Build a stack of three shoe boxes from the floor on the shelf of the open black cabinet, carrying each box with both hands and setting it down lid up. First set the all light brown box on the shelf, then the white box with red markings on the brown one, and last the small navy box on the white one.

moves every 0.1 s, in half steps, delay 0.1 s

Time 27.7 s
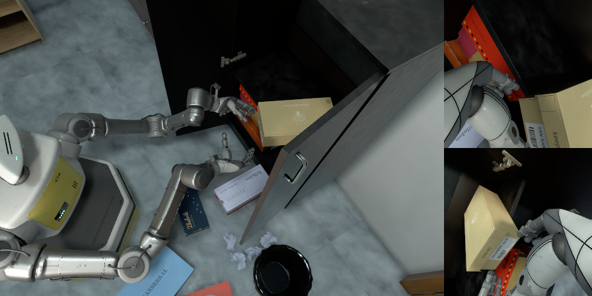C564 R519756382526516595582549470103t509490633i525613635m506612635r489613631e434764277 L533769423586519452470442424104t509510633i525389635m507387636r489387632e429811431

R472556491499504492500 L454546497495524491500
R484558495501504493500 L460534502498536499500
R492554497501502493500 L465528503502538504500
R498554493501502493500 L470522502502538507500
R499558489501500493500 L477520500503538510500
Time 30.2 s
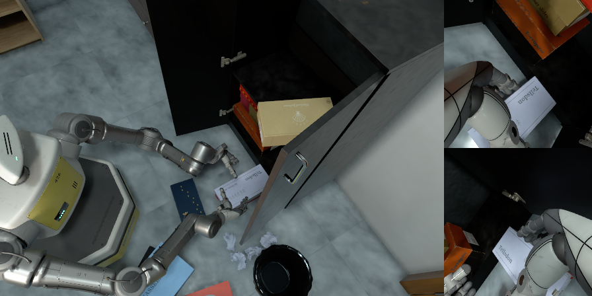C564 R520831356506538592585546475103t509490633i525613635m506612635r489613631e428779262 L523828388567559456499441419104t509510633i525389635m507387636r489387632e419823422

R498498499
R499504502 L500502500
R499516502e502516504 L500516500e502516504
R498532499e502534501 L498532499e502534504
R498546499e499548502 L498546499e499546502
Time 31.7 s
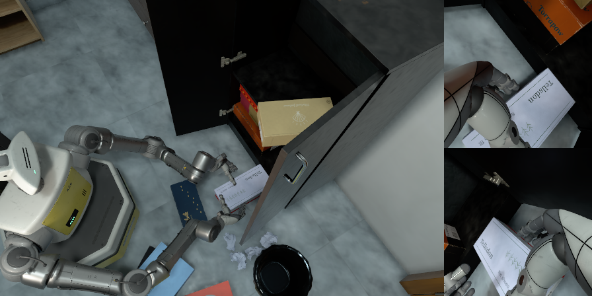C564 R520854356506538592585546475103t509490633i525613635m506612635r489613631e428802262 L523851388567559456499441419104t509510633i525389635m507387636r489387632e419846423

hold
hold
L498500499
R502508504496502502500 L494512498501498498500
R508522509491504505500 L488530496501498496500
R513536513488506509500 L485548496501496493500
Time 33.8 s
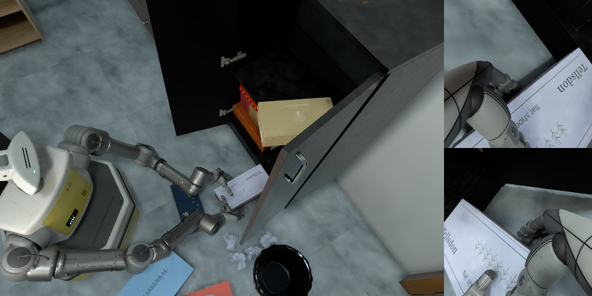C564 R522881363508550586580548465103t509489633i525613635m506613635r489613631e425811287 L521882383572556459499442419104t509510633i525389635m507387636r489387632e407856415

R488498516 L509496485
R488498516t500501500m501498501 L508498486
R490494513i500496502 L507492488
R490486513m501495502 L506484489m500505501r500501500
R490472510i500493502m501494502 L503472490i501504502
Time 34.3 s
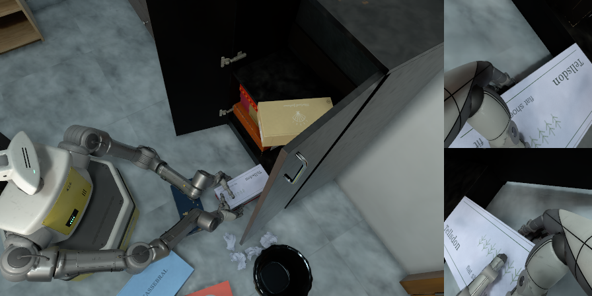C564 R521880364510551586580548463103t509490633i525616633m506617634r489615631e425812286 L523881381572557460500443418104t509510633i524384634m507383634r489385631e409855413

R488460509t500501500m501493502r500498501 L501458488i501506502m500508501
R481450505504498501500i500493502m501492502r500498501 L497448485498506496500
R474446500504500501500i500494502r500499500 L489444481497508498500i500508503m500510502r500504501
R465448496504502501500i500494502m500493501 L481446475497508498500i500509503m499511502
R462456493504502501500t500499500m500493501 L478452473497510498500i500510503m499512502r500505501
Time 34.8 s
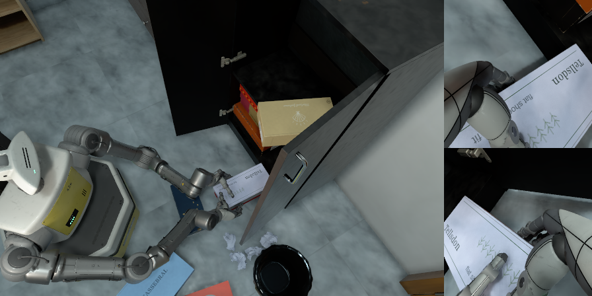C564 R518870363512551585579547460103t509490633i525613635m507614635r489613632e426811272 L521870379571557459498443418104t509510633i525383633m507382634r489384631e409855413

R461464492504502501500 L475462470497512498500i500511503m499513502
R461472495504502501500 L476470469497510498500i500510503m499513502
R470484500t500501500 L484480475496508499500i500510503m499513502r500504501
R484492508504496501500 L493490482i500510503m499513502
Rt500502500m501493501 Li499511503m499514502
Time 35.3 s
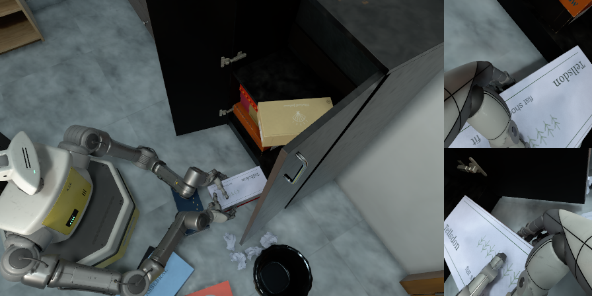C564 R511863358518551584576547455103t509490633i525613635m506613635r489613631e423813262 L515864375569557455494443418104t509510633i525386634m507385635r489387631e408856413

Ri500494502 L501496488r499503501
Rt500503501 Lm499514502
R493496515 L503492490
R493488515t501504501i501493502e502488507 L501486488i500511503e502490501
R493480515e502480507 L501478488r500502501e500480500
R495470516m501491501e501472508 L501468488m499514502e498472499
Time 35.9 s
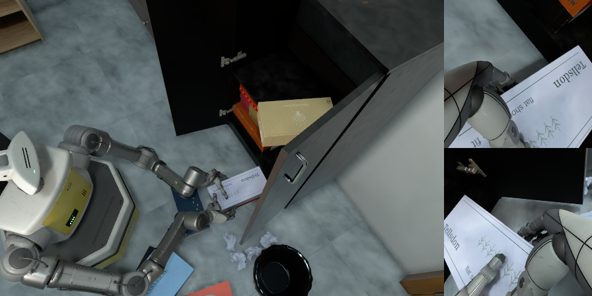C564 R511861358518551584576547455103t509492633i525614634m506614635r489613631e423811262 L515862375568557454493443418104t509510633i525387635m507386635r488388631e408854413

R494464518i500492503m501491502e501466508 L503462490m499514501e500466497
R492456517i500491503m501490502e502458507 L503452490e501460496
R493448515e502454504 L501446488r500501500e501456496
R493442515i500491503e504450505 L501440488i499511503e504454495
R494446518i500491503m501490502e504452505 L501442488i499512503e504454495
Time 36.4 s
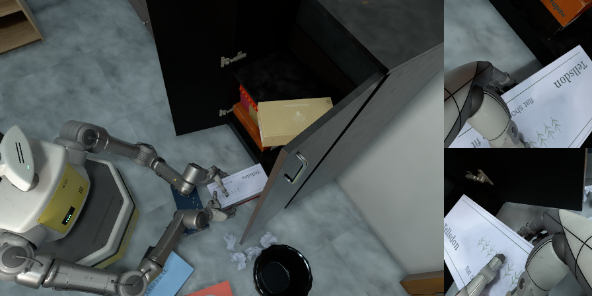C564 R511851358518551584576547455103t509493633i525614634m507614635r489613631e424800262 L515852375568557455494443418104t509510633i525388635m506387635r488388632e408843413

R495452516m501489502e502456507 L503448487r501500500e501456496
R493456515i500490503e501458508 L503454487i499513503r500499500e500458497
R492454517e501456508 L503452487e500458497
R492454517e501456508 L501452488e500458497
R494452518e501456508 L503450487i498513503e501458496
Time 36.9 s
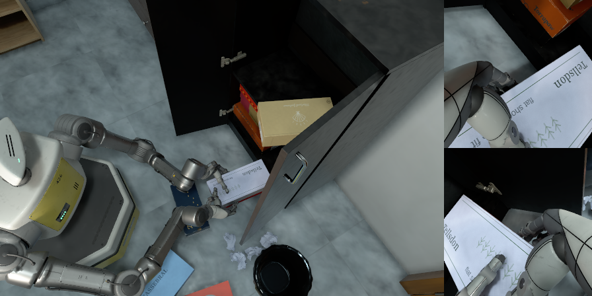C564 R511839358518551584576547455103t509493633i525613635m507613635r489613631e424788262 L515839375568557455494443418104t509510633i525388635m506387635r489387632e409831413

R494456518m501489501e501458508 L503452487e501458496
R494458518e501458508 L503454487e500458497
R492454517e501456508 L503452487e500458497
R492454517e501456508 L503452487m500513501e500458497
R492454517i501491502m501490501e501456508 L503450487e501458496
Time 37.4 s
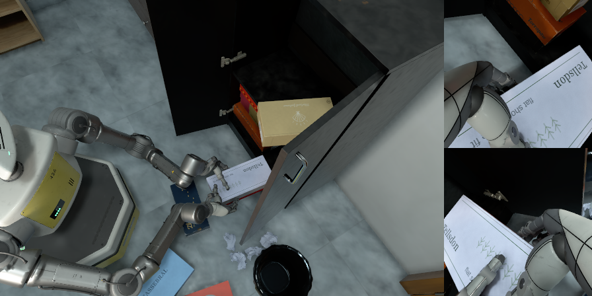C564 R511827358518551584576547455103t509493633i525612635m507613635r489613631e424777262 L515828375569557455494443418104t509510633i525389635m506387635r489387632e409820413

R494456518e501458508 L503454487e500458497
R494456518e501458508 L501454486e500458497
R492456519e501456508 L501452486e500458497
R491452518e502456507 L503450487i499514503e501458496
R491454518i500494501m500492501e501458508 L503452487e501458496
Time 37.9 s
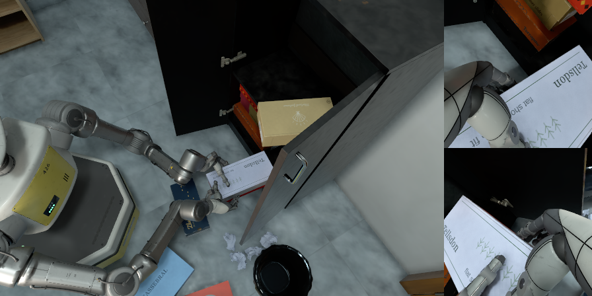C564 R511816358518551584576547455102t509493633i525610635m507611635r489613631e424766262 L515817375569557455494443418104t509510633i525388635m506387635r489387632e409809413

R492458517e501458508 L501454486e501458496
R494456518i500495501m500493501e503456510 L501452486e500458497
R494456518i501496501m501493501e503456510 L503452487e501458496
R492454519i501497500e503456510 L503450487e501458496
R491456518i501498500m501494501e501456508 L501452486e501458496
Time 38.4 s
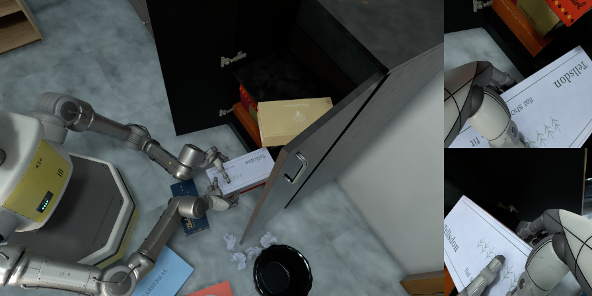C564 R511805358518551584576547455101t509493633i525610635m506611635r489613631e424755262 L515806375568557455494443418104t509510633i525388635m507387635r489387632e408798413

R492454517e501456508 L501452486e501458496
R492456517i501499500e501456508 L501452486m499513502e501458496
R494456518i501499500e503456510 L503452487e501458496
R494458518i501500500m501493501e503458510 L503454487e500458497
R492460517i501500500m501493501e500460510 L503458487e500458497
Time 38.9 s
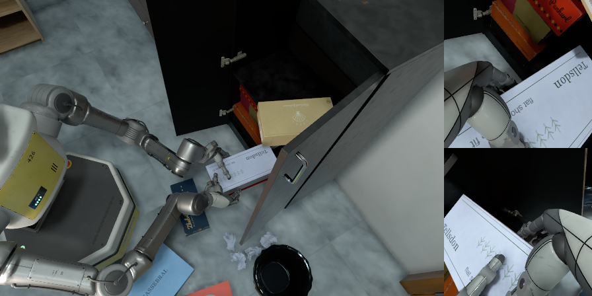C564 R511795358518551584576547455103t509494633i525612635m506613635r489613631e424746262 L515796375568557455494443418104t509510633i525389635m506387635r489387632e408789413

R492468517i501500500e499464512 L501466486e497460498
R492478517e500474510 L500476487e497472498
R492486517m501491502 L500484487e500486497
Ri501498500m501490502 L501492488
hold
